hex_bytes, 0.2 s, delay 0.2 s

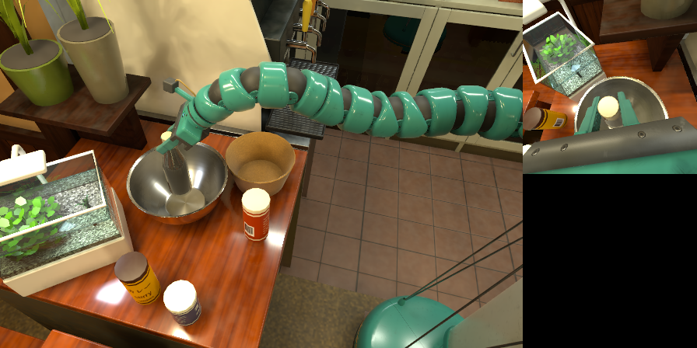R -224 581 580, -72 69 4, 6 0 100, 29. Camera 824, 0 77 64, 100 0 0

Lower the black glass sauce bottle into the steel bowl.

75F80888F800800800FF3
